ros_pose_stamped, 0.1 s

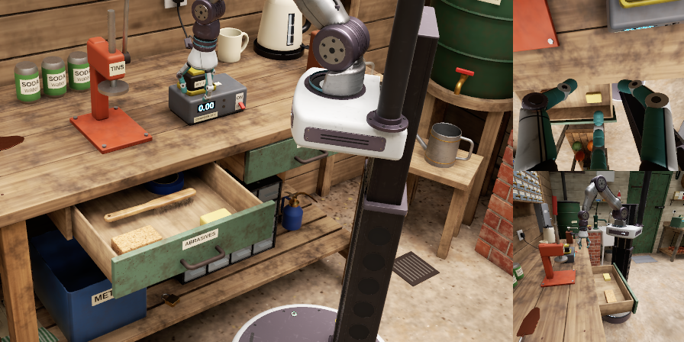R 406 -131 1016, 7 -3 -100, -99 -15 -7, 58, tips 0 -38 123, 30 17 122, -30 18 122. Camera 75 1545 1865, 8 -84 -54, -99 -15 8
pose: {position: {x: 0.4063, y: -0.1306, z: 1.0158}, orientation: {x: -0.758, y: 0.651, z: -0.035, w: 0.013}}
gripper: {position: 0.0584}
thumb: {thumb_x: 0.0000, thumb_y: -0.0376, thumb_z: 0.1226}
index: {index_x: 0.0303, index_y: 0.0175, index_z: 0.1224}
middle: {middle_x: -0.0304, middle_y: 0.0176, middle_z: 0.1224}

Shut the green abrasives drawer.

pose: {position: {x: 0.3951, y: -0.0727, z: 1.0015}, orientation: {x: -0.809, y: 0.585, z: -0.048, w: 0.018}}
thumb: {thumb_x: 0.0000, thumb_y: -0.0377, thumb_z: 0.1236}
index: {index_x: 0.0323, index_y: 0.0185, index_z: 0.1234}
middle: {middle_x: -0.0324, middle_y: 0.0185, middle_z: 0.1234}
